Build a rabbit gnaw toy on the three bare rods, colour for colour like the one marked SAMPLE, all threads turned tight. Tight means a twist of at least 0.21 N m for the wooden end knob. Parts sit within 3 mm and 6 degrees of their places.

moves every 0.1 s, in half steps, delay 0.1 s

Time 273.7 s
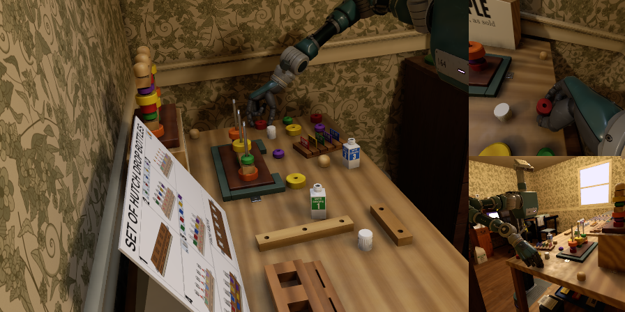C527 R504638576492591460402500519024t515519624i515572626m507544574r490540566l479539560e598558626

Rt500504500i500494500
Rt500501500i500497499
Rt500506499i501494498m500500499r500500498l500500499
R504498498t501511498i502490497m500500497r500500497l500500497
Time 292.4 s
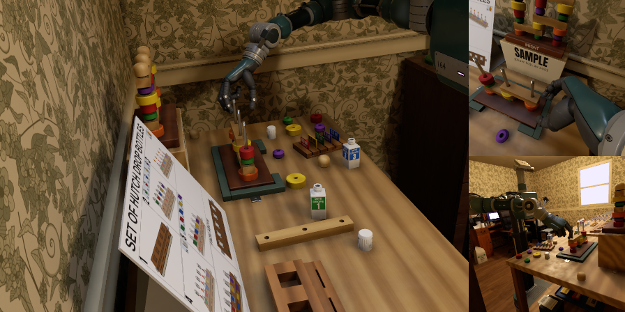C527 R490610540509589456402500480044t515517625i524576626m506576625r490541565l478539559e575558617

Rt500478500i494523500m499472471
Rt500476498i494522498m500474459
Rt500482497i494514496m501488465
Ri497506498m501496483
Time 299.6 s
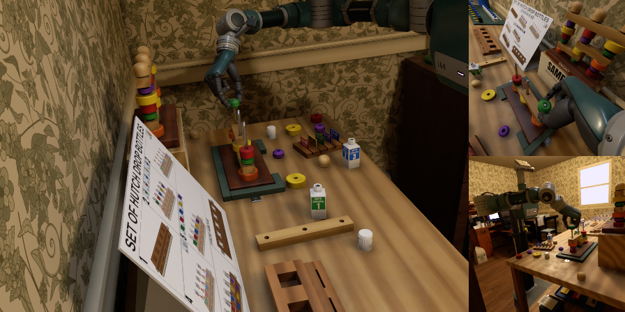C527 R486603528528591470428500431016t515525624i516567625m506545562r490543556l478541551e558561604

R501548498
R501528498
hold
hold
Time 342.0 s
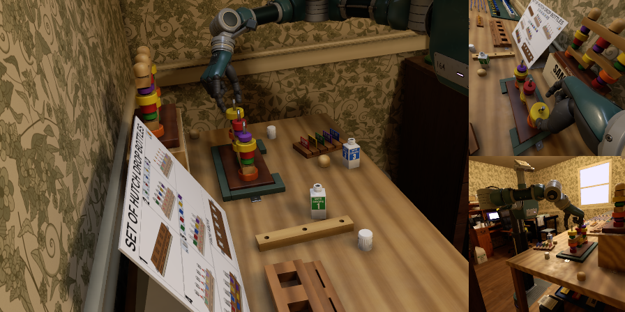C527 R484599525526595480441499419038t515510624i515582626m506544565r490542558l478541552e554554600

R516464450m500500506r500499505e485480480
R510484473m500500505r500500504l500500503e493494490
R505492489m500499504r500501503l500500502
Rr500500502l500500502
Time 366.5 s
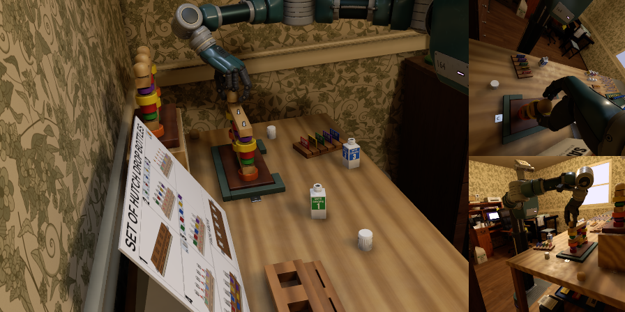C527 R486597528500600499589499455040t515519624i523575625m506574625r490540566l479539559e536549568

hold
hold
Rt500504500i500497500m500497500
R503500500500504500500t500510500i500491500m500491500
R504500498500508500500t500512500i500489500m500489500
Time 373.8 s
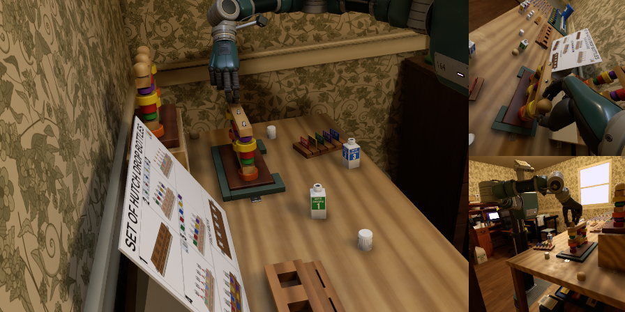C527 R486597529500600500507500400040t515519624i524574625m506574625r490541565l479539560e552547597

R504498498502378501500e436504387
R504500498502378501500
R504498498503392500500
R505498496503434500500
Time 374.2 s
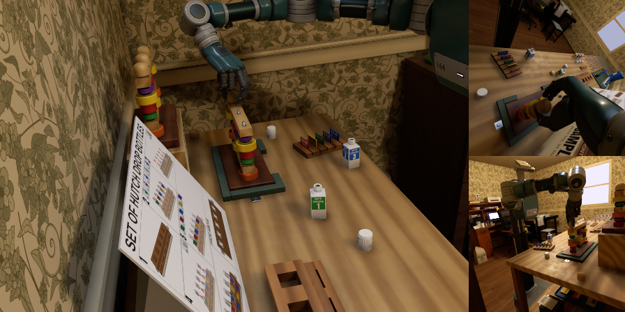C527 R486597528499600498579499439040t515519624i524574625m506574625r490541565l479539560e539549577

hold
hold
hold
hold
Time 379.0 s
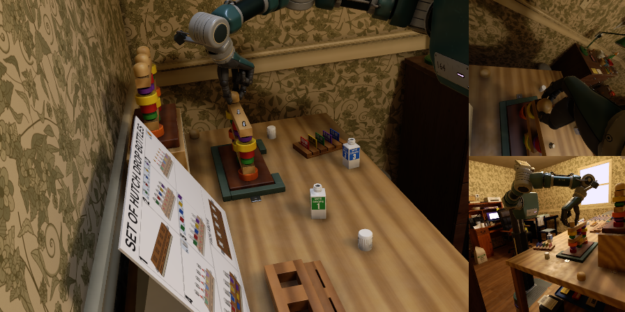C527 R486597529498600500551501586025t515526624i524567625m506566624r490543556l478542551e536535559

R503496500501476498500t500499500i500502500m500502500
R503496500500442500500t500499500i500503500m500502500
R506498499500404500500t500499500i500503500m500503500
R506498499501382498500t500495499i500504500m500505500r500498502l500499502e526468560
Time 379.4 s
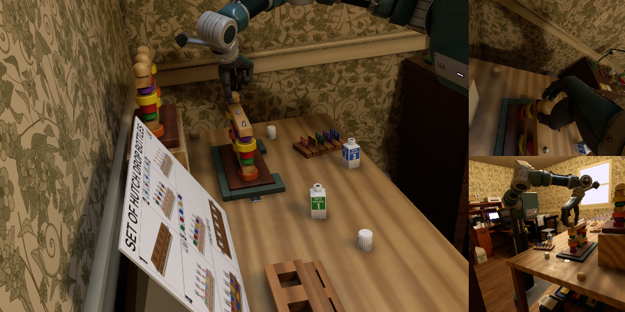C527 R486597529499600500514500599031t515523625i524570625m506568624r490543556l478542551e538530563

R504498498503378500500m500505500r500499503l501498503
R502498497502380501500t500496500i500503501m500504501r500500505l501498505
R502498497500380500500t500499501r500499506e541494591
R503498500500380500500r500499503
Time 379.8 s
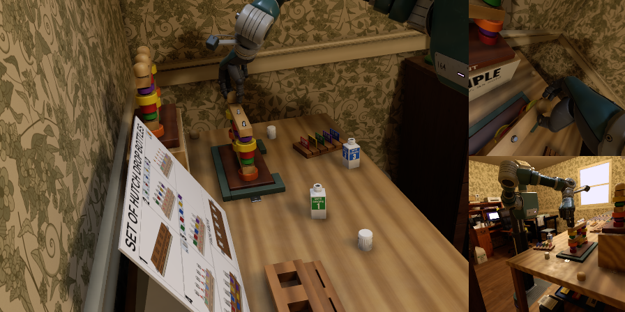C527 R486597529499600499443500582040t515519624i524574625m506573625r490542560l478540555e543527574

R503498500502380501500t500501500r500500502l500500502e552514599
R503500500502382501500r500500502
R501498498502384501500l500500502
R500498500500396500500r500500502e542534565
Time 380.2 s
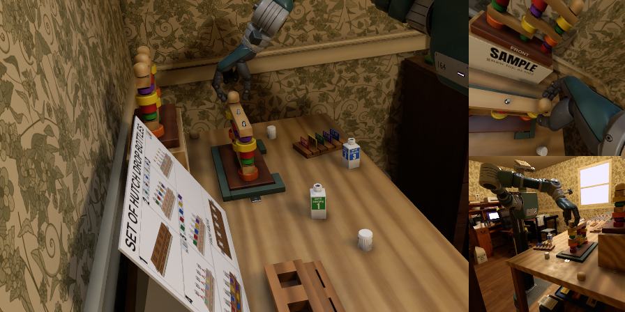C527 R487597529500600500401500512040t515519624i524574626m506574625r490541564l478539558e554529593

R500500500500408500500r500500502l501500502
R501498498499416502500
R500500500497420500500r500499501
R500498500498422499500
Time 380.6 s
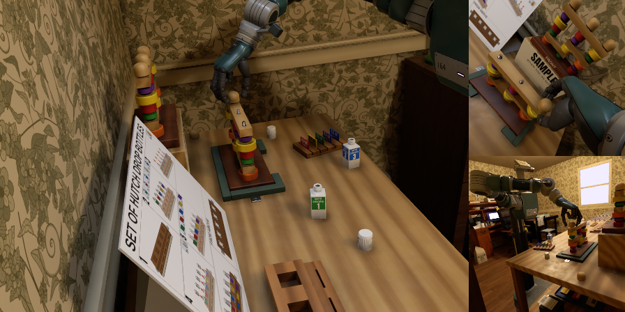C527 R487597528500600501414500449040t515519624i524574626m506574625r490541566l479539560e560535603

R500500500500422500500
R501500498500418500500
R501500498500414500500
R502498497500406500500
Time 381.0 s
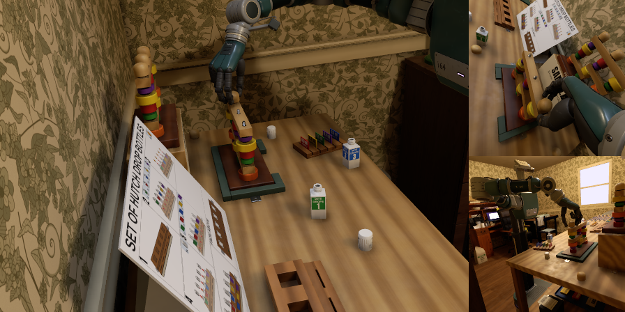C527 R486597529500600500462500408040t515519624i524574626m506574625r490540566l479539560e557544602

R502500497502394501500
R502500497502384501500
R502500497502378501500e432510399
R504500498502378501500
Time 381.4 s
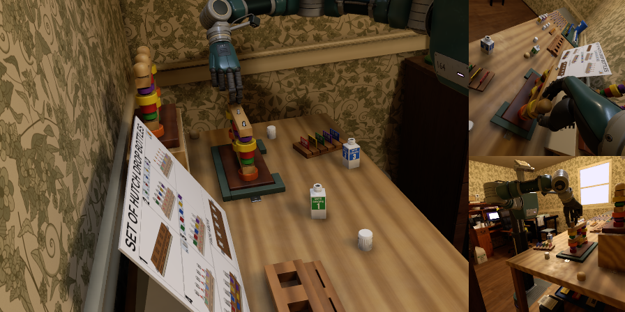C527 R486597529499600500527500404040t515519624i524574626m506574625r490540566l479539560e549548593

R504498498502378501500
R507498497503392500500e454500389
R504498498503434500500
hold
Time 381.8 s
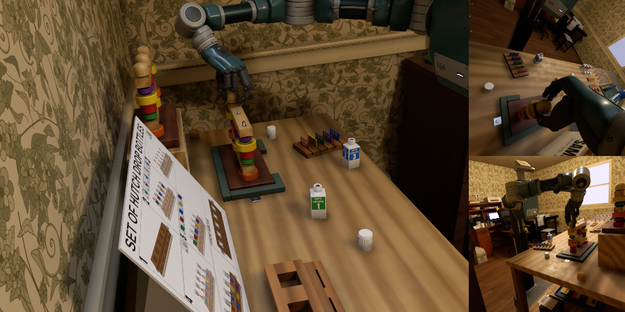C527 R486597528500600498587499451040t515519624i524574626m506574625r490540566l479539560e537549572

hold
R504498501503500500500
hold
hold
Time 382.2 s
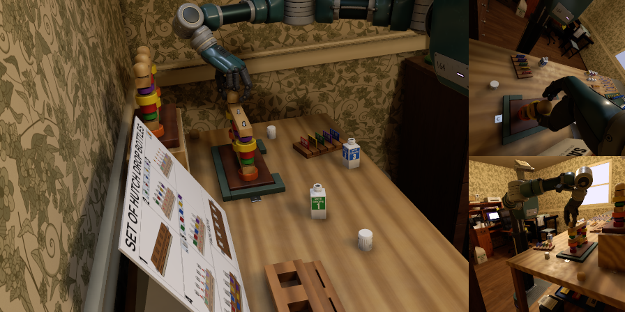C527 R487597529500600499589499455040t515519624i524574626m506574625r490540566l479539560e536549569

Rt500504500i500495500m500496500
R503500500502504501500t500509500i500489500m500490500
R504502498502508501500t500511500i500493500m500489500
R504502498500510500500t500499500i500493500m500495500
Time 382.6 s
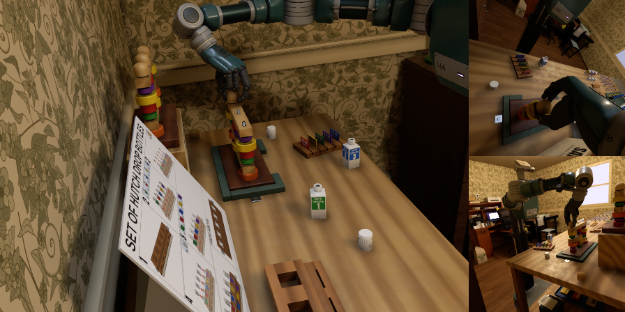C527 R486597528500600500588500453027t515524625i524566626m506566626r490540566l479539560e536548569

R505500496500510500500t501502499i499497499
R502500497500512500500t501511497i499494498m500497498r500500498l500500498
R501498498499516502500t502520495i499492497m500494497r500500497
R501498498499522502500t502522494i499491497m500492496r500500497l501500497
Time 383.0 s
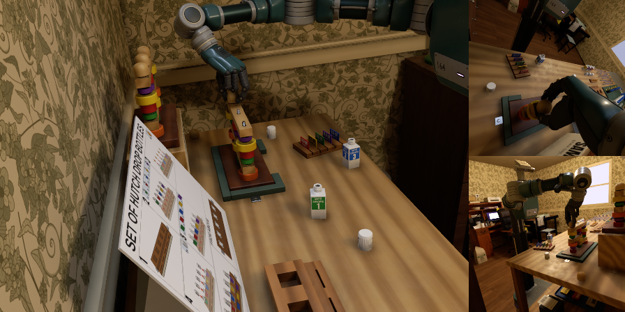C527 R486597528500600500584500445025t514525624i524564625m506565625r490540564l479539558e537549571

R504498498500536500500i498490497r500500497
R504498498500562500500m500491496r500500497l501501498
R504498498500586500500t503520495r500500497l500500498
R504496498499596502500r500500497l500500498
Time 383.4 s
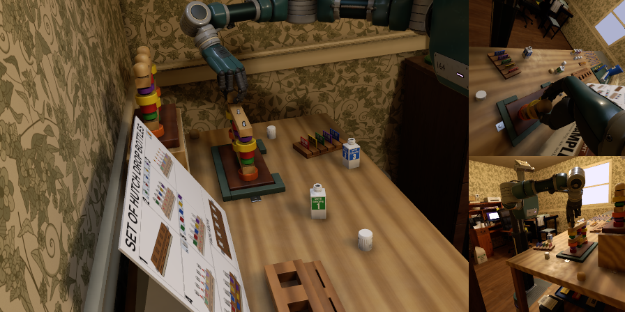C527 R486598528500600500563500422024t514525624i524564625m506565625r490540561l479540556e540550578

R503498500499598502500
R503498500500598500500m499491497r500501497l500501498
R503496500500600500500
R503498500500600500500
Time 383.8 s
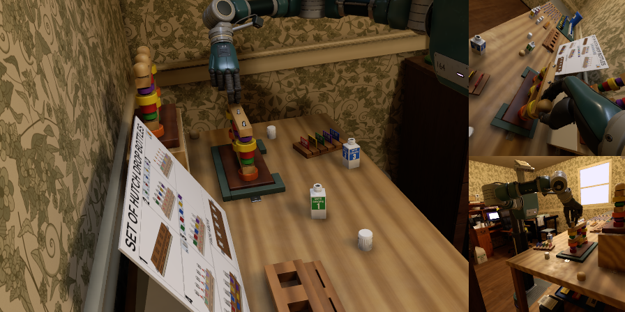C527 R486598528500600501499501400024t513526624i524564625m506565625r490540558l479540553e550550595

R504498498499600502500t504520494r500501499l500501498
R504498498499598502500
R504498498500598500500
R504496498500598500500t505519495i498489497r499501499
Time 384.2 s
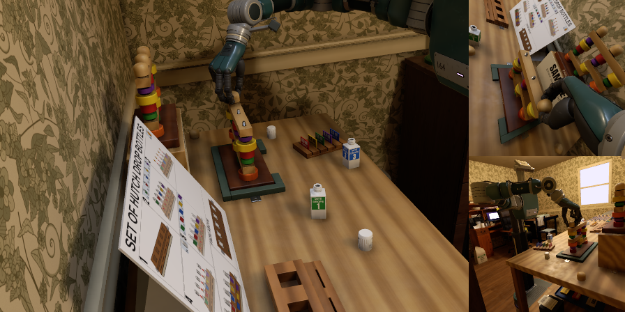C527 R486598528501600501435501424024t514526624i524565625m506565625r490541557l478541551e558547604

R504496498500600500500
R501496498502600501500
R500496497502600501500
R502496497502600501500
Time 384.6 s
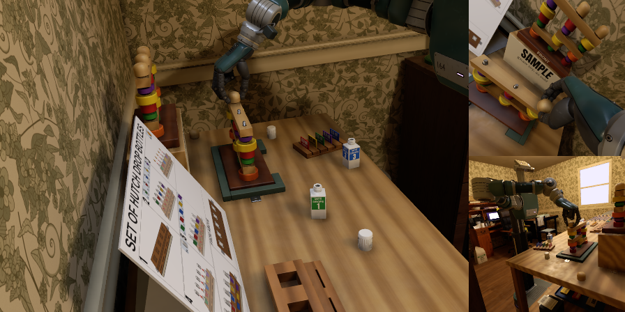C527 R486598528502600500402502483024t515526624i523565626m506565625r490542556l478542551e558543603

R502496497500600500500
R501496498500600500500
R501496498500600500500
R502496497503600500500
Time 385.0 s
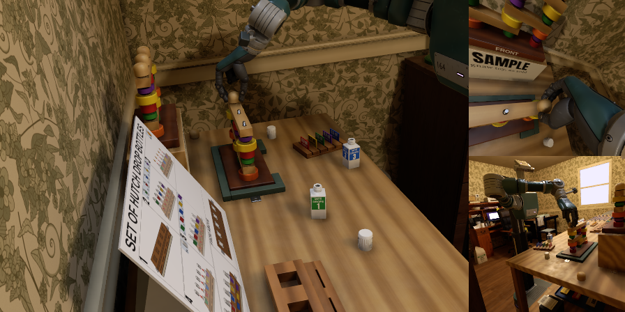C527 R486598529501600497418502557024t515526624i523565626m506565625r490542556l478542551e547540588

R502496497501600498500
R502496497500598500500
R503496500500598500500
R504496501501600498500
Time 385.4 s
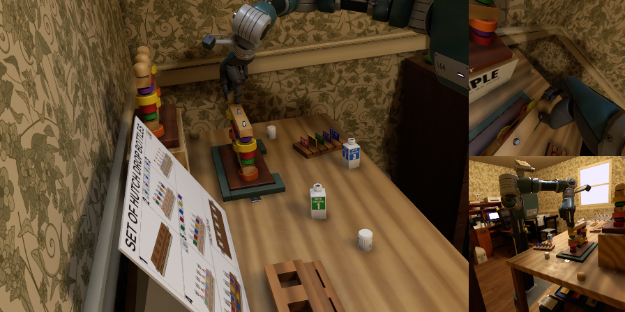C527 R486598528499600497465502593024t515526624i523565626m506565625r490542556l478542551e541541577

R503498500501600498500t502520494r500501499
R504496498500600500500
R504496498499596502500
R503496500500568500500
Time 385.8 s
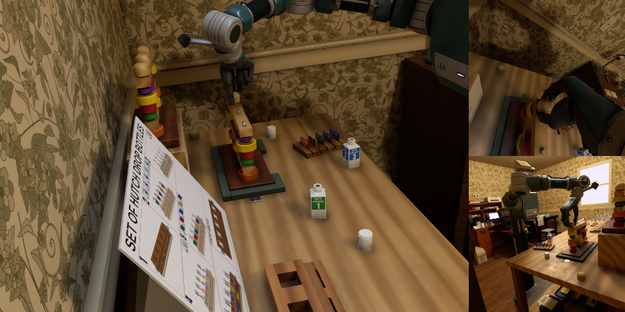C527 R486598529498600499533502594024t515526624i523565626m506564625r490543556l478542551e536539564

R503496500500530500500
hold
R503496500
Rt502517495i499491497m500493497e500492493
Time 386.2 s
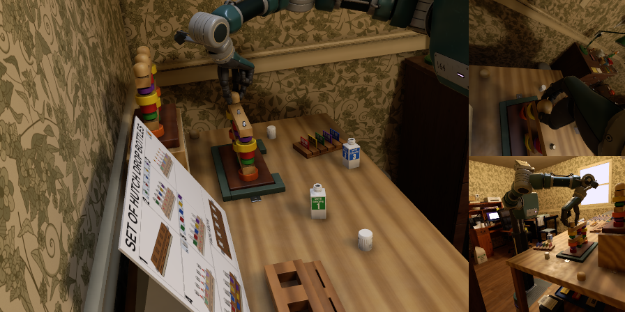C527 R486598529497600499552502585024t514525624i523565626m506564625r490543556l478542551e536537559

R501496498501498498500t501507499i500496499m500497499
R502496497503494500500t500499500i500501500m500501500e501488488
R502496497503488500500m500501500e502492494
R504496498502480501500t500499500i499502500m500502500
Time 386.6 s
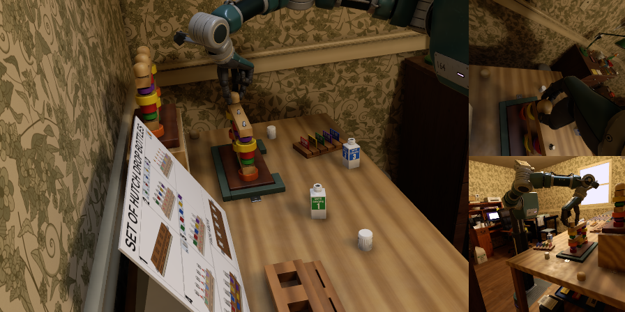C527 R486597529498600501550500587027t514524625i524566626m505566625r490543556l478542551e536535558

R503498500500448500500t500498500i500502500m500502500
R503498500500410500500t500496500i500505500m500505500r500500501e516472539
R503498500500386500500t500494500i500507500m500507500r500499502l500499501
R504498498502380501500t501497500r500498506l501498505e530472571
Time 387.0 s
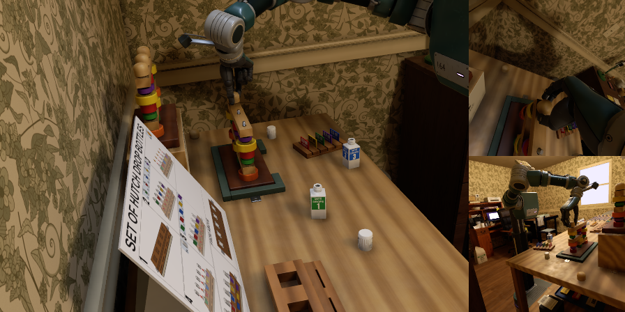C527 R486597529498600499507501600034t514521625i523570626m506570625r490543556l478542551e538531562

R503500500502378501500m501503500r500499504l500499504
R503500500503378500500r500499506l500499503e540490588
R503500500503380500500t500501500r500499505l501498503
R502498497502380501500l501499503
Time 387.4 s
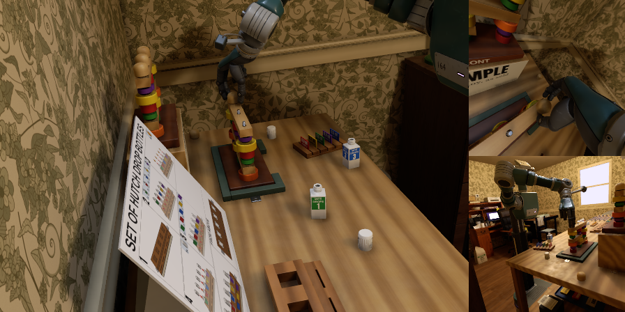C527 R486597529500600499429501571041t515519625i523574626m506574625r490540563l478540555e545527578

R502498497500380500500r500500502e553526597
R501498498500384500500l500500501
R500498500499394502500l500500501
R501500498499406502500l500500501e534530549
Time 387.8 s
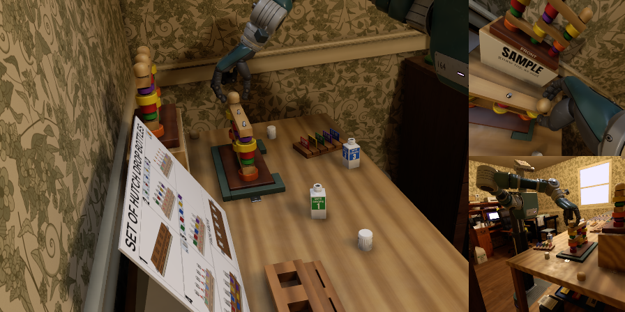C527 R487597528501600500400501496040t515519625i523574626m507574625r490540566l479538558e556531596

R500500500499414502500
R501498498500418500500
R500498500500422500500e502524511
R500500500500422500500
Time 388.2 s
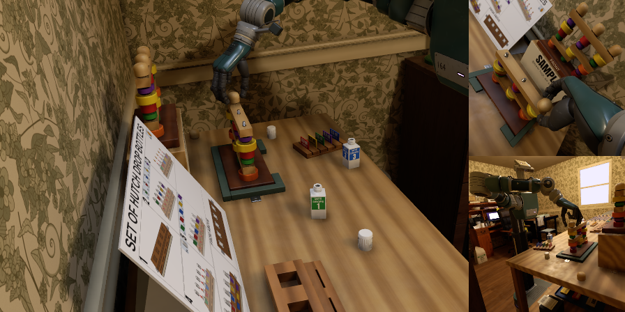C527 R487597528501600500420501440040t515519625i523574626m507574625r490540566l478539559e561536604

R501500498500418500500
R501500498500414500500
R502498497500408500500e461530465
R502500497500398500500
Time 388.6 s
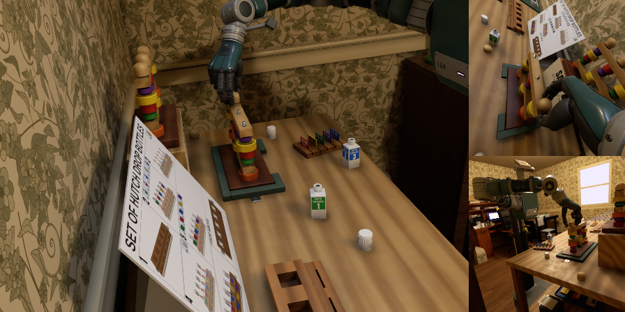C527 R486598529501600501474501403040t515519625i523574626m507574625r490540566l478539559e555544600

R503498495502386501500
R503500495502378501500e434516403
R505500496502376501500
R504500498502378501500
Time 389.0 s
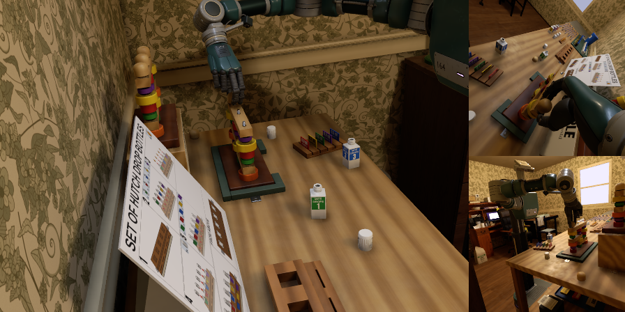C527 R486597528500600500553500415040t515519625i523574626m507574625r490540566l478539559e542547583

R504500498503386500500e454504383
R504498498503426500500
R506498499503468500500
hold
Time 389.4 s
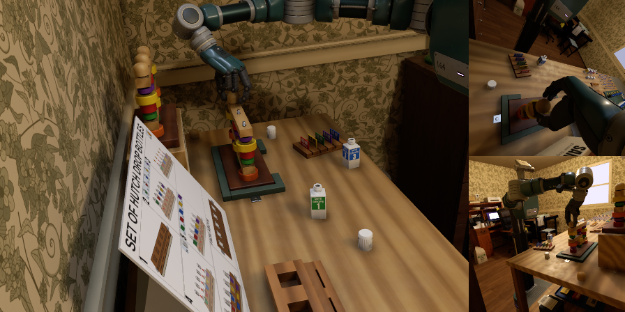C527 R486597528500600499589500454040t515519625i523574626m507574625r490540566l478539559e536548569

hold
hold
hold
R502500497502502501500t500506500i500493500m500494500
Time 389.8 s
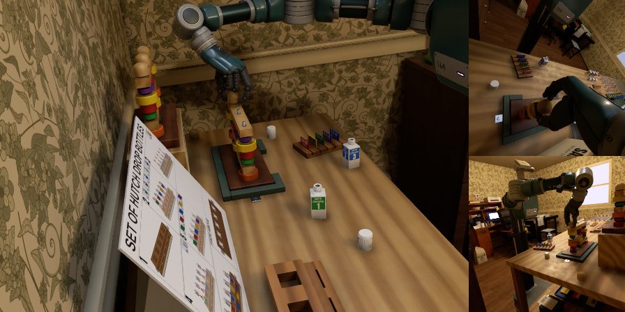C527 R486597528500600500589500455040t515519625i523574626m507574625r490540566l478539559e536548568

R502500497502506501500t500512500i500488500m500489500
R504500498500508500500t500504499i500497499m500498499
R504498498500510500500t501509498i500497499m500497499r500500498l501501499
R504498498500512500500t502516495i499494497m499495497r500500497l501501497
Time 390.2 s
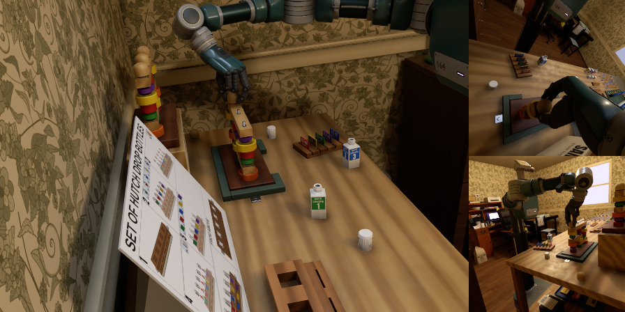C527 R486598528500600500588500452029t515524625i523568625m507568625r490540566l478539559e536548569

R505498496500512500500t502520495i499492498m499492498
R505498496500518500500i499492498r500500497l501500498
R504498498500524500500t502519495i499491498r500500497l500500498
R504498498499542502500m500493498l500500498
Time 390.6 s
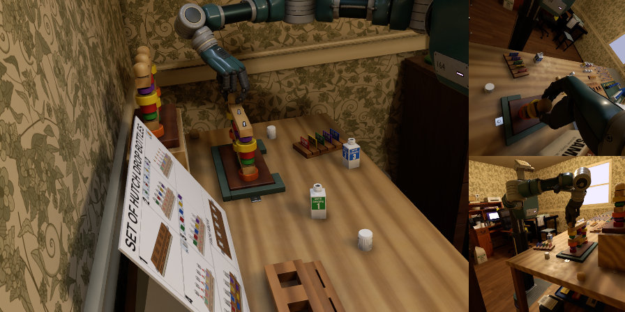C527 R486598528500600500582500442025t515527624i524567625m506566625r490540562l479539556e537548571

R504498498499570502500r500500497l500500498
R503498500500590500500t502517495i499492498m500494498l500501498
R503498500498598499500r500501497l500501498
R501498498500598500500t503519494i499491497m500493497l500501498
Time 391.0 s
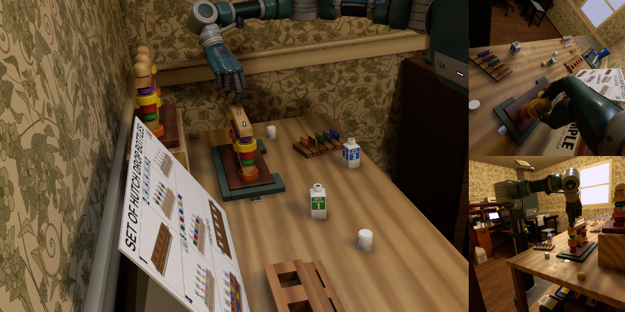C527 R486598528500600501544501410024t514527624i524567625m506566625r490540559l479540553e542549584

R501498498499600502500r500501498
R501498498499600502500r500501499l500501499
R503496500500600500500t502514496i498493498m500496498r500501499l500501499
R502496497498598499500t502513497r500501499
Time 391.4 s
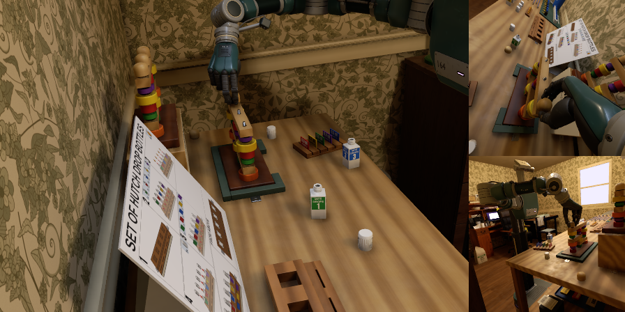C527 R486598528501600501476501403024t515527624i524567625m506566624r490541557l478541551e553549599

R502498497498598499500t502515496i498492498m500494498r499501499
R502496497497598500500t502518495i499491498m500493498r499501499
R504496498500600500500i499490498
R504498498500600500500t503518495r500501500
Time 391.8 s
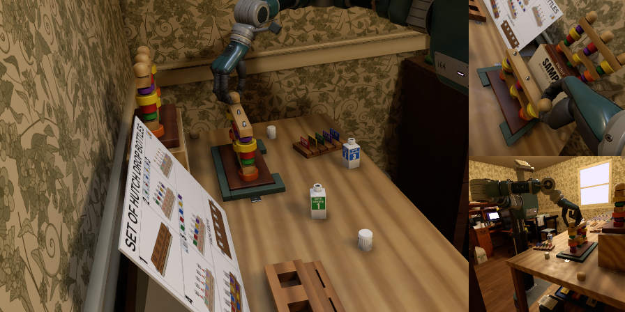C527 R487598528502600500415502447024t514527624i524567625m506567625r490543556l478542551e560543604

R501498498500600500500t504518495m500492497
R501496498500600500500
R501496498500600500500
R501498498500600500500
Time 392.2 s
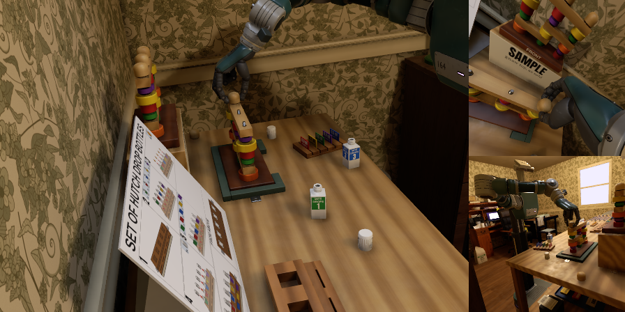C527 R486598528501600498400501504024t514527624i524566625m506566624r490543556l478542551e556540600

R501496498498602499500
R501496498498602499500
R504498498501600498500
R506498499501600498500
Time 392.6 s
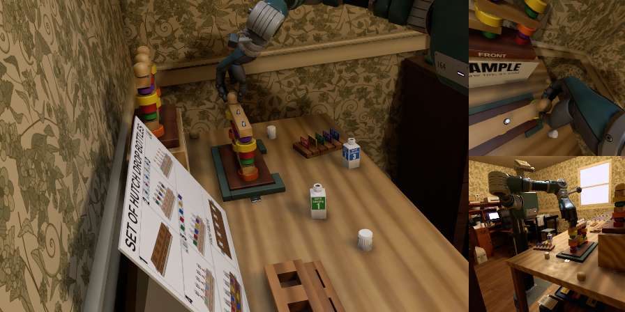C527 R486598528499600496426502567024t514527624i524566625m506566624r490543556l478542551e546538587

R504496498500600497500
R504496498500600497500
R506498499500600497500
R506498499500600497500t505519494i498491497
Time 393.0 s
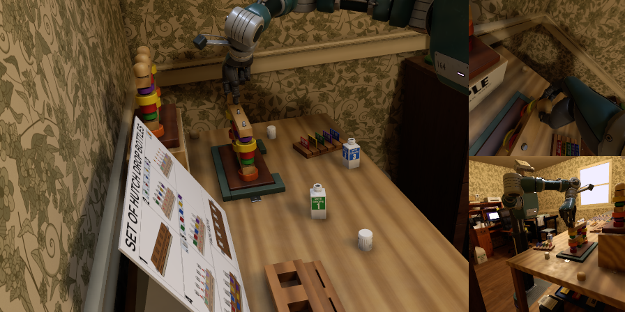C527 R486598528497600498486502599024t514527624i524566625m506566624r490543556l478542551e539540573

R506498499500600497500
R506496499501592498500
R504496498500558500500
R504496501498524499500
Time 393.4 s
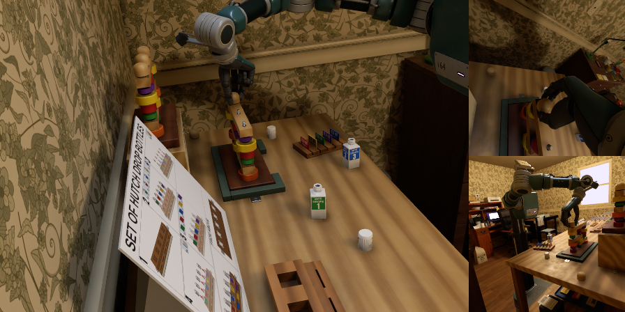C527 R486598528496600500549502587024t515527624i524566625m506566624r490543556l478542551e536537561

R504496501
hold
Rt503515496i498492498m500496499e501492491
Rt502509498i499495499m500498499
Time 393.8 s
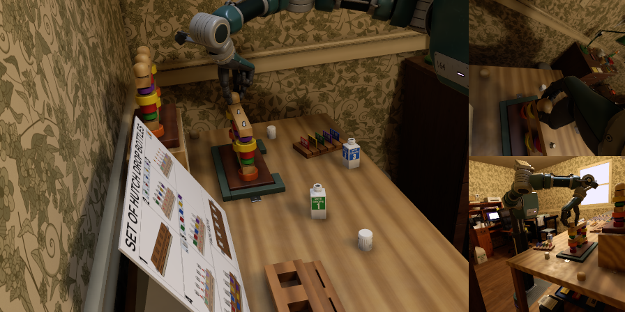C527 R486598528497600500553502585025t516527624i524567625m506566624r490543556l478542551e536536559

R504496498503496500500t500503500i500499500m500499500
R504496498504492498500t500499500i501500500m500501500
R502496497504486498500i500501500e501492491
R502498497500472500500t500499500i500502500m500502500e505476496
